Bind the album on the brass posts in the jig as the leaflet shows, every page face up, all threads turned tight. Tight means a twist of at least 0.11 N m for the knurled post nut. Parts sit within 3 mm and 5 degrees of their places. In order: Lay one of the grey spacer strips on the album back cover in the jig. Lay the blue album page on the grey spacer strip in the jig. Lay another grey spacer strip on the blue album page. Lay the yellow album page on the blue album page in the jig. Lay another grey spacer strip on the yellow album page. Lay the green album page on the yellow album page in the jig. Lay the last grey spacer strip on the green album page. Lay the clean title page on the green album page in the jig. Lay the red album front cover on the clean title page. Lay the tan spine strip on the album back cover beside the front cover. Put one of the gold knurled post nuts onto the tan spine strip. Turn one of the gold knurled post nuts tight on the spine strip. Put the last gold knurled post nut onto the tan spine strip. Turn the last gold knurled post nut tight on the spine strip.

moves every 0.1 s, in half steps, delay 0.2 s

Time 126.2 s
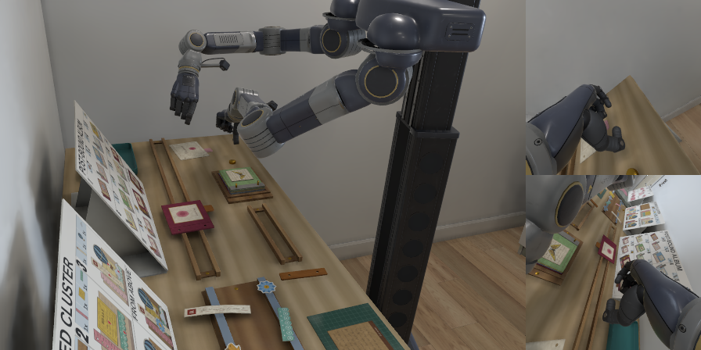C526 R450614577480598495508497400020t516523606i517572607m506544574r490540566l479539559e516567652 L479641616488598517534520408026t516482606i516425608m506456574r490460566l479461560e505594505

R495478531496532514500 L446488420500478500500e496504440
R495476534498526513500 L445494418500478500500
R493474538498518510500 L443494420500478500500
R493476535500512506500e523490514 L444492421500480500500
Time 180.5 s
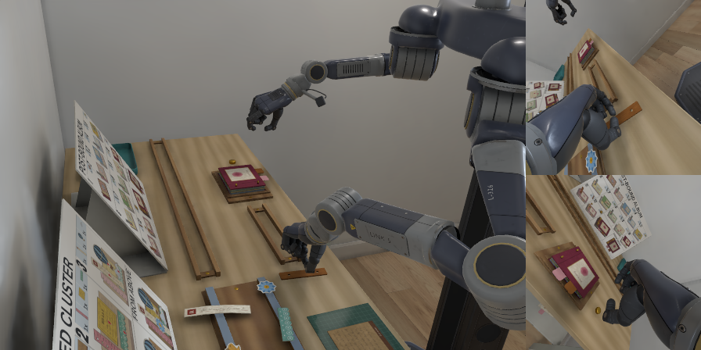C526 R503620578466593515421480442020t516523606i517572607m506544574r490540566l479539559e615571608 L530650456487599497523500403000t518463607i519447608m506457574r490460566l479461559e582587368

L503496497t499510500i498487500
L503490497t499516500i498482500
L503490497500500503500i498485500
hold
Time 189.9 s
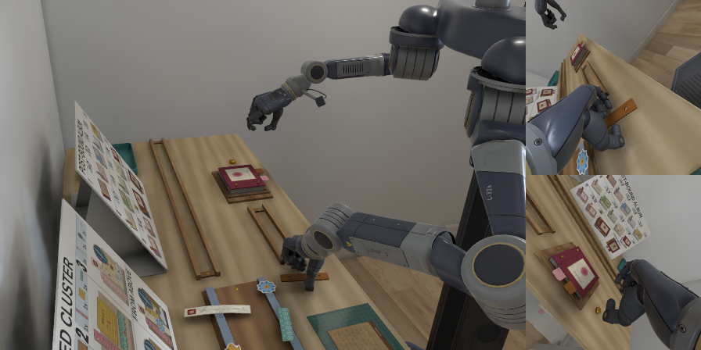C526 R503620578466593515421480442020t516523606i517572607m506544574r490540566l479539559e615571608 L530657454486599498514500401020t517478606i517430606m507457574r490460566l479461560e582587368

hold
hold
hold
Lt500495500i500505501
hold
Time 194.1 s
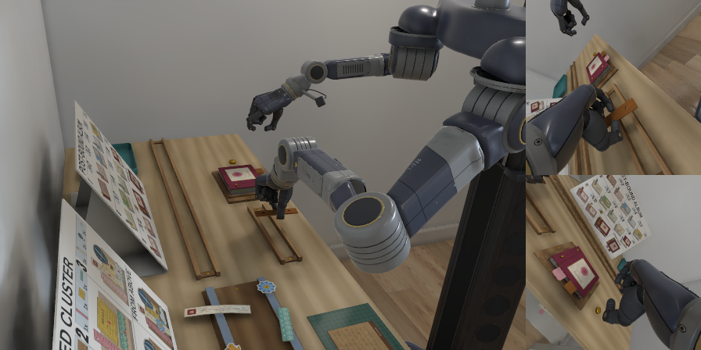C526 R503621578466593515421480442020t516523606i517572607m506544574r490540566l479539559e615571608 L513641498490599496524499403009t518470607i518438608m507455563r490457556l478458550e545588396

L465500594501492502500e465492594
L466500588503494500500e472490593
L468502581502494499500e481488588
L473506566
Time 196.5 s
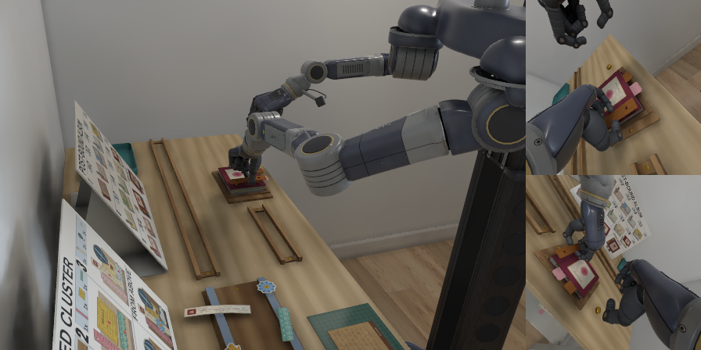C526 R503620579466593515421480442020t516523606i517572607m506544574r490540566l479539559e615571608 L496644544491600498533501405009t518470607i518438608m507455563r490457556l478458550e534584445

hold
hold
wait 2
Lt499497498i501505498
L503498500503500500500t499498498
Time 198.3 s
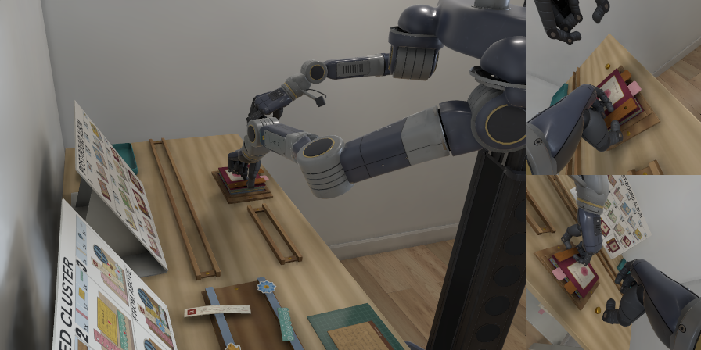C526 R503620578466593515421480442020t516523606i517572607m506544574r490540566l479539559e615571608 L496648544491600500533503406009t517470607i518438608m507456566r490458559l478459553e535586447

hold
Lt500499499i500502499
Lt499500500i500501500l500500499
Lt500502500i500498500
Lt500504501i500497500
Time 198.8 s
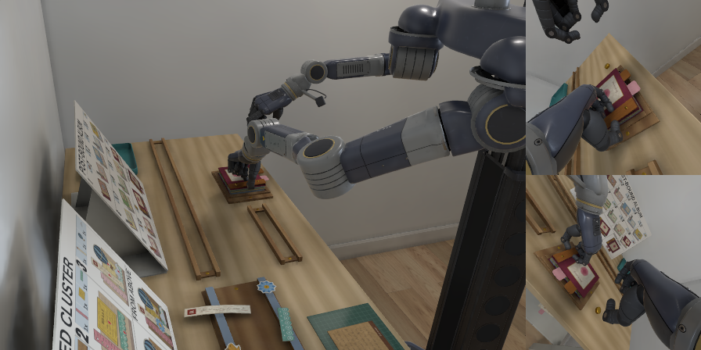C526 R503620578466593515421480442020t516523606i517572607m506544574r490540566l479539559e615571608 L496648544491600500533503406009t517470607i518438608m507456566r490458560l479459554e535586447

Lt500504500i500496500
Lt500502500i499496500m500500502r500500501l500500502
Lm500501504r500501503l500500503
Lm500500505r500502503
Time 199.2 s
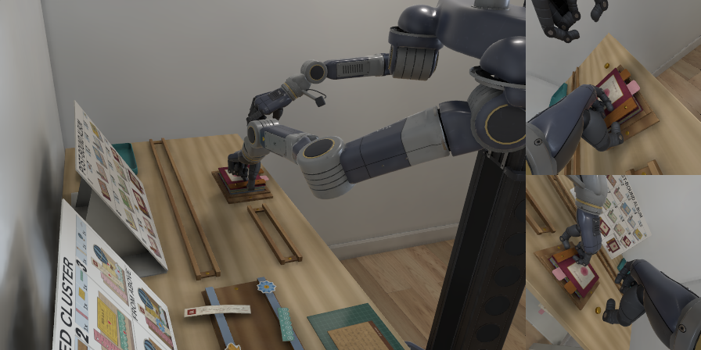C526 R503620578466593515421480442020t516523606i517572607m506544574r490540566l479539559e615571608 L496648544491600500533503406014t517474607i518434608m507456566r490458560l479459553e535586447

Lm500500505r500502503
Lr500500502l500500502
Lm499500503r500500502
Lr500500502
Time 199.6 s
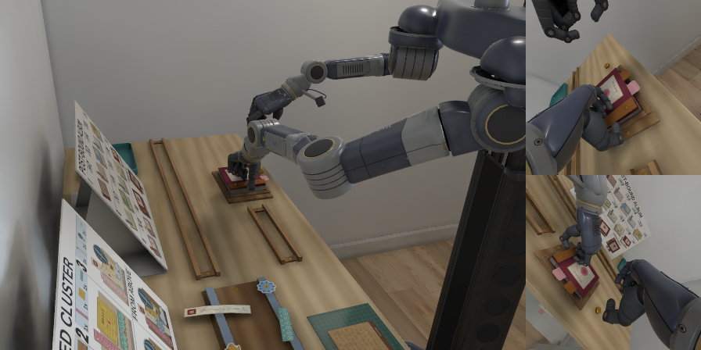C526 R503620578466593515421480442020t516523606i517572607m506544574r490540566l479539559e615571608 L496648544491600500533503406015t517474607i517432608m507456572r490461563l478459556e535586447

Lr500500502l500501501
L503490497e494490502
L503474497
L500470497500500497500t501491499i501508500l501501501
L500480500501500492500t501494500i500501500
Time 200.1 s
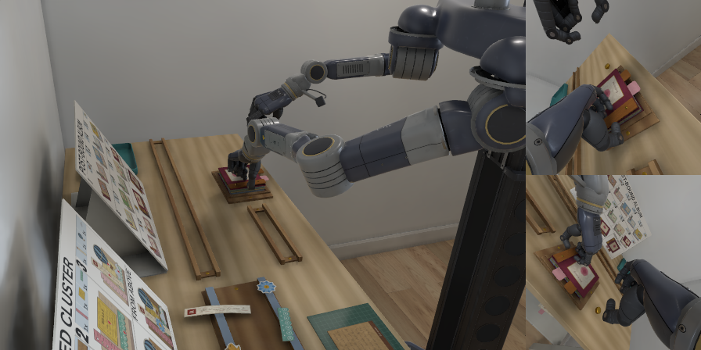C526 R503620578466593515421480442020t516523606i517572607m506544574r490540566l479539559e615571608 L496647544491600500533503406015t517474607i517432608m506456574r490460566l478460558e535586447

L498494501501500489500t500497499i500502499m500500498r500499498l501500499
L498502501501500489500t500497500i500505500m501500500r500499500l500500501
L500506500499500493500t500494500i500505500r500500501
L502502499499500496500t500499500m500500501
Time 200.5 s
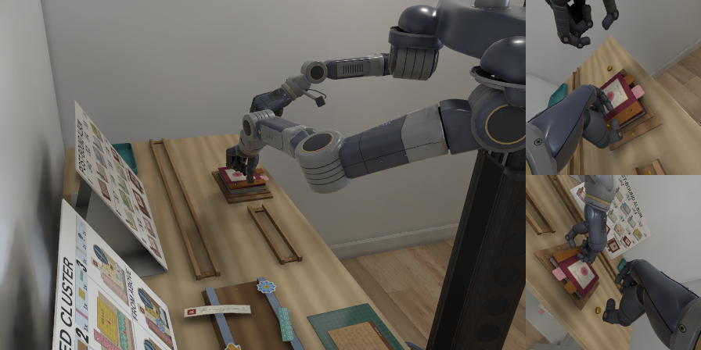C526 R503620578466593515421480442020t516523606i517572607m506544574r490540566l479539559e615571608 L496644545498600500533501406008t517469606i518436607m506456573r490459565l479461558e534584448

L503500497t500499500i500504500
Lt500499500
hold
Lt500501500i500501500
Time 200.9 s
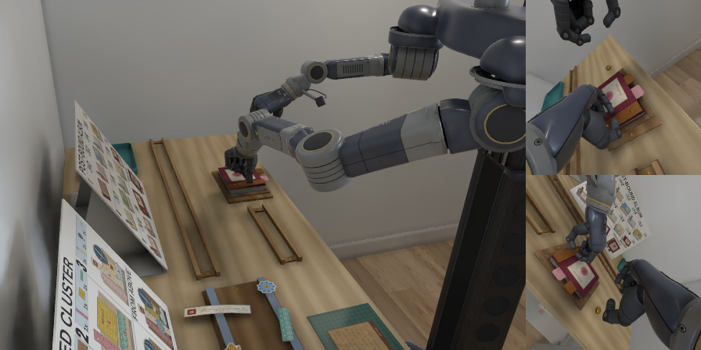C526 R503620578466593515421480442020t516523606i517572607m506544574r490540566l479539559e615571608 L496644545500600500533500406002t517466606i518441608m506456574r490460566l479461560e535584449

L502502499t500499499i500503499m500500499r500500498l500500499
L502508499t500498500i500501500m500500501r500500499l501500500
L503510497501500502500t500498499i500502499m500500499l500500499
L503510497t500499500i500499500m500500501r500500501l500500501
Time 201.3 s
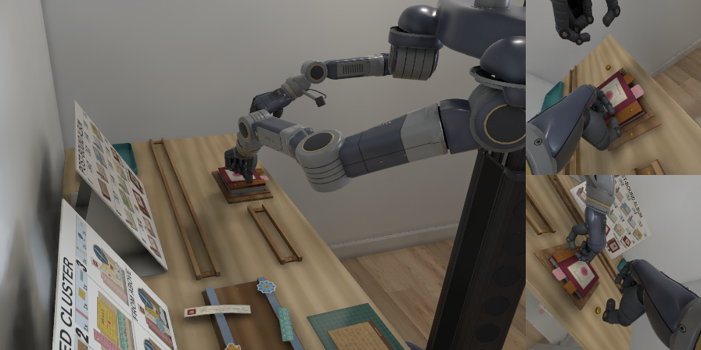C526 R503620578466593515421480442020t516523606i517572607m506544574r490540566l479539559e615571608 L496645545500600500533500405000t517464606i519444608m506457573r490460565l479461559e535584449

L500510497t500500499i500502499m500500499r499500500l500500499
L502510499t500499499m500500497r500500498l500500498
L503510497t500500501i500500501m500500501r499500500l501500500
L503512497r500500501l500500501
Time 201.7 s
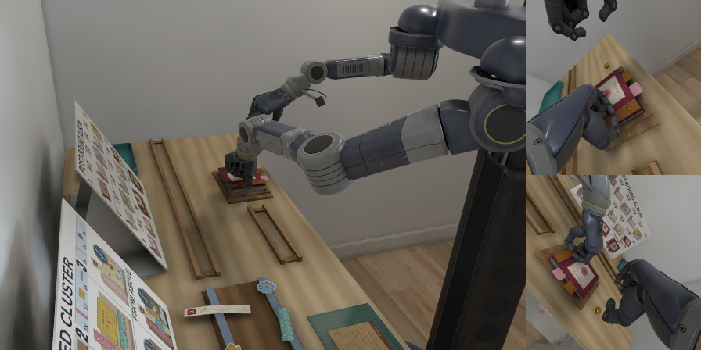C526 R503620578466593515421480442020t516523606i517572607m506544574r490540566l479539559e615571608 L495647545500600500533500406000t517463606i519444607m506457573r490460566l479461559e535585449

L503498497i499498502m500500502
Li499497502m500500501
hold
hold
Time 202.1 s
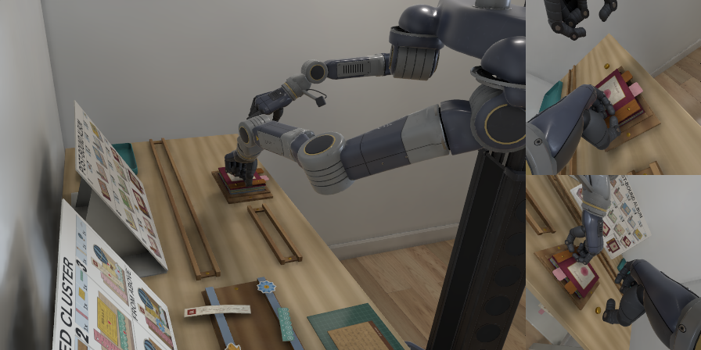C526 R503620578466593515421480442020t516523606i517572607m506544574r490540566l479539559e615571608 L495647545500600500533500406000t517463607i519444608m506457574r490460566l478461560e536586450

hold
hold
Li500501500
L503498497
hold
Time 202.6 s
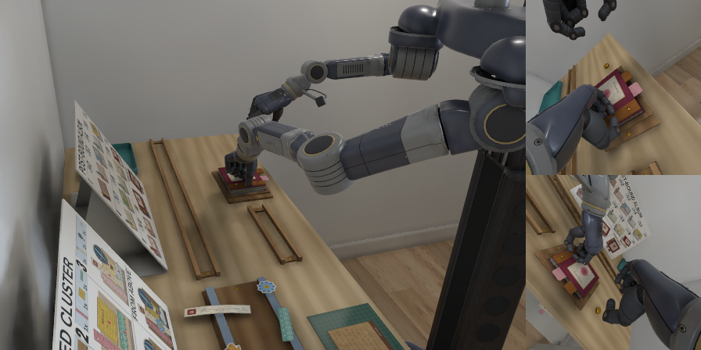C526 R503620578466593515421480442020t516523606i517572607m506544574r490540566l479539559e615571608 L496648545500600500533500406000t517463607i518443608m506457574r490460566l478461560e536586450

hold
L502478496
L502458490501498502500t500504500i499496500
L502458469504488502500t500512500i499488500
L504472446507478502500t499514500i498485500
L503486428510470502500i499489499e500516412
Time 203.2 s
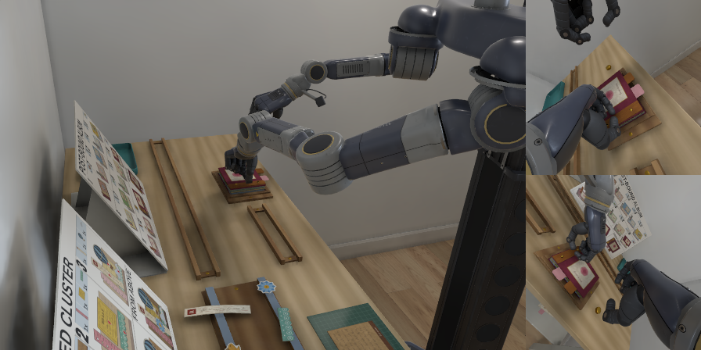C526 R503620578466593515421480442020t516523606i517572607m506544574r490540566l479539559e615571608 L496643544499600501533501406000t517463607i518443608m506457574r490460566l478461560e534585447

L504494419511466504500t499506500e510524409
L507498417512464505500e523534411
L506500418512464505500e534542420
L504500419511464504500e545546429
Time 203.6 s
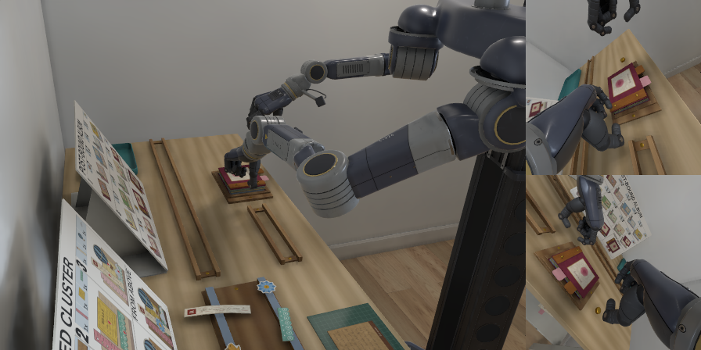C526 R503620578466593515421480442020t516523606i517572607m506544574r490540566l479539559e615571608 L495640528495600508555509417020t516478607i517428607m506457574r490460566l478461560e536590424

L506500418511464504500e554548437
L504498417511464504500e561550442
L503498415510464505500e566550451
L503500415508464503500e569546458
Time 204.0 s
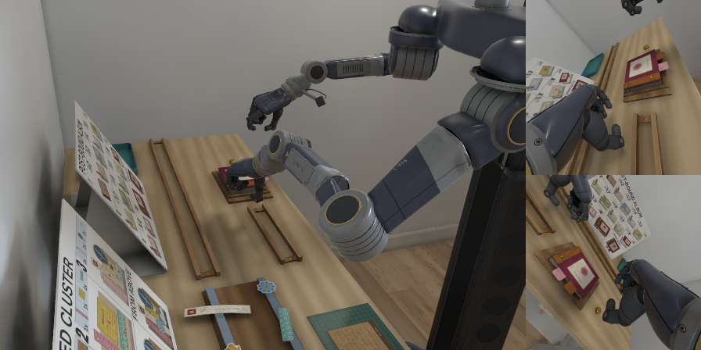C526 R503620578466593515421480442020t516523606i517572607m506544574r490540566l479539559e615571608 L496640510488598515575519437021t516478607i517428607m506457574r490460566l478461560e548601409

L503500415508462501500e572540467
L502500414506462498500
L503502412505462496500
L503502412505462496500
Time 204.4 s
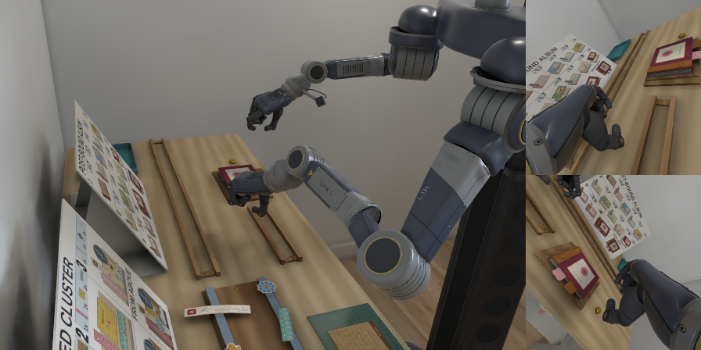C526 R503620578466593515421480442020t516523606i517572607m506544574r490540566l479539559e615571608 L496639494481597518588525458021t516478607i517428607m506457574r490460566l478461560e560608402

L502502414506462498500e560524487
L502502414505462496500e555518490
L502502414505462496500e554516495
L503502412505464496500e554516498
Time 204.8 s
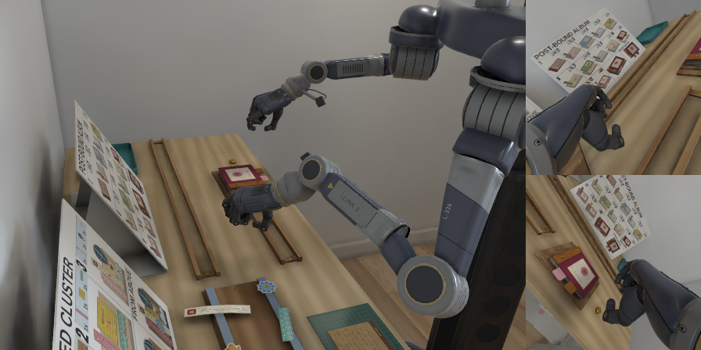C526 R503620578466593515421480442020t516523606i517572607m506544574r490540566l479539559e615571608 L496639476478596517596524487021t516478607i517428607m506457574r490460566l478461560e575615399

L503502412506464498500e551514501
L502502411504462499500e545510503
L503500418504464499500e538508504
L503500449503478500500
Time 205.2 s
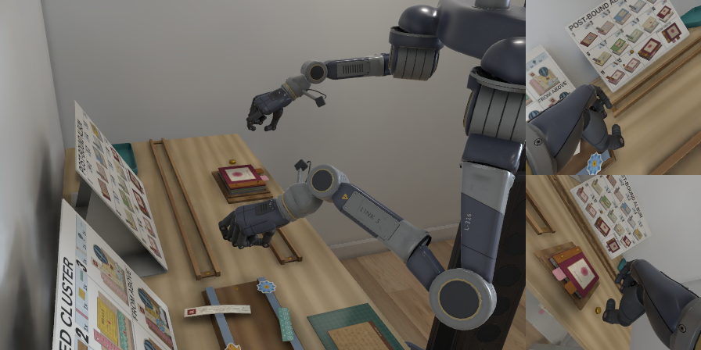C526 R503620578466593515421480442020t516523606i517572607m506544574r490540566l479539559e615571608 L496639454475596515596522519021t516478607i517428607m506457574r490460566l478461560e590619398

L501500483
hold
hold
L503500463503484500500
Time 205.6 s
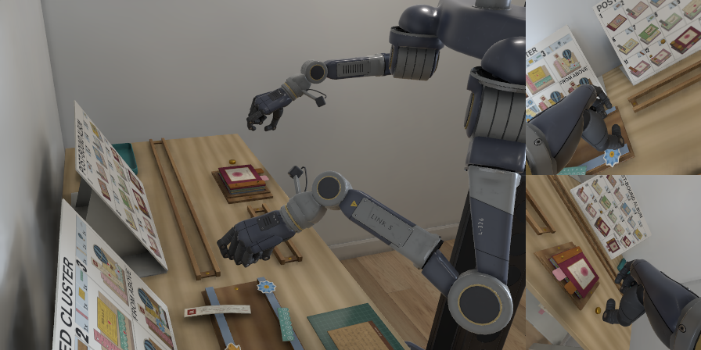C526 R503620578466593515421480442020t516523606i517572607m506544574r490540566l479539559e615571608 L497639445473595513592522532021t516478607i517428607m506457574r490460566l478461560e594620399

L504500425506468500500
L505498411506462500500
L503500412506462500500e521504508
L502500414506462500500e514504507
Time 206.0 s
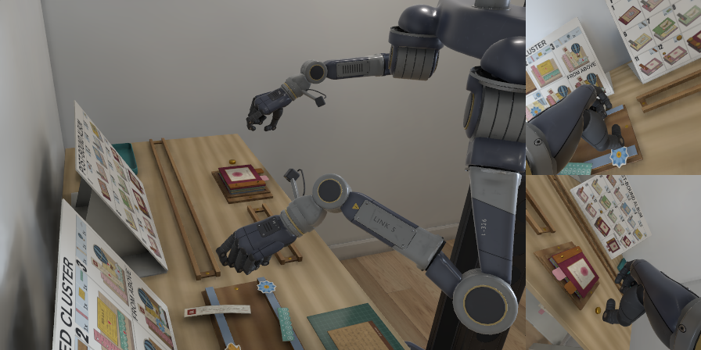C526 R503620578466593515421480442020t516523606i517572607m506544574r490540566l479539559e615571608 L497639435471595511586521546021t516478607i517428607m506457574r490460566l478461560e598621400

L500500412506462500500e511504509
L502500414504462502500e508506512
L503500412503462503500e504504510
L504500414504462505500e500504506
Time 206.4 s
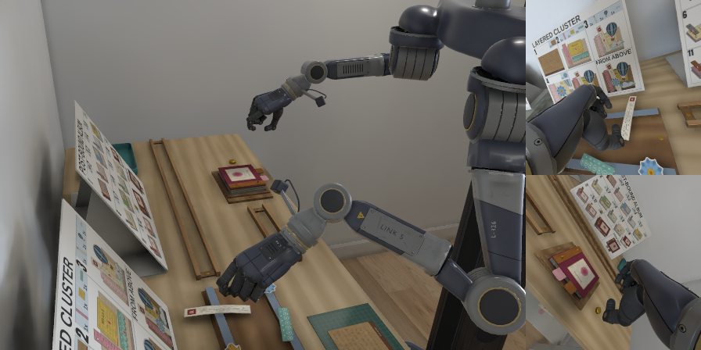C526 R503620578466593515421480442020t516523606i517572607m506544574r490540566l479539559e615571608 L497639416468595507569519570021t516478607i517428607m506457574r490460566l478461560e601622402

L503500415501462504500e494500502
L503500415500462506500e487498498
L503500415500462506500e486496493
L501500416500462506500e482496489
